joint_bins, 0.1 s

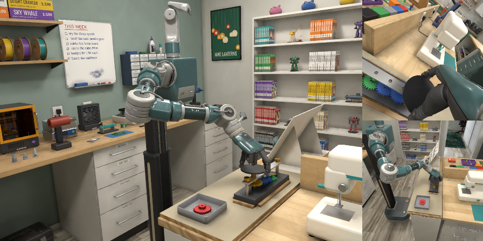R joints 64 58 -85 111 36 -60 74, 548 -180 135, 1 8 -100, 100 -9 1, 91, tips 15 -8 124, 24 99 126, 6 98 125, -10 43 56, -22 42 51. Torso joints 838. Base. Camera 990 -1192 550, -59 78 -20, 80 60 -5

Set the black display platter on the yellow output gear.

127 128 128 128 127 128 128 203 128 128 128 128 128 128 128 128 128 128 128 128 128 128 128 128 128 128 128
